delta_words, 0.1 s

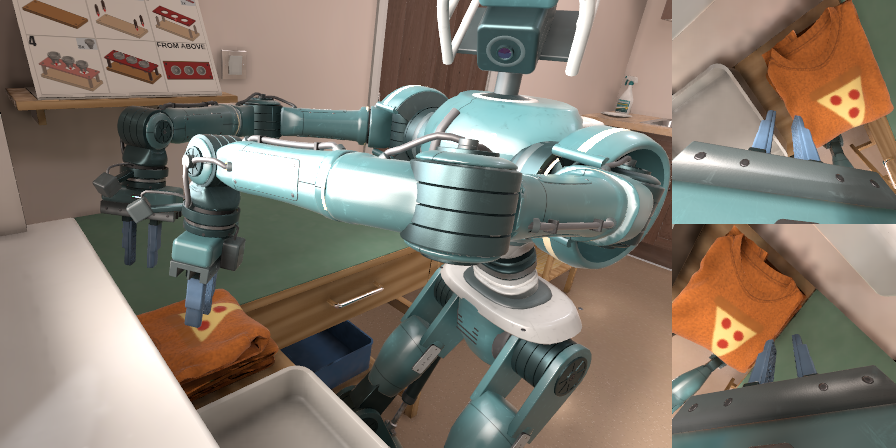R -294 352 632, -8 98 -16, -100 -8 -1, 24. L -162 352 496, -14 99 -7, 9 9 99, 24. Base. Camera 516, 3 39 92, 100 -7 0

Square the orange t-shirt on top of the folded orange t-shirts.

R right 7 up 7 away 3 tipaway 2 ccw 8 L right 4 up 6 away 6 cw 9 tipright 2 B500500500
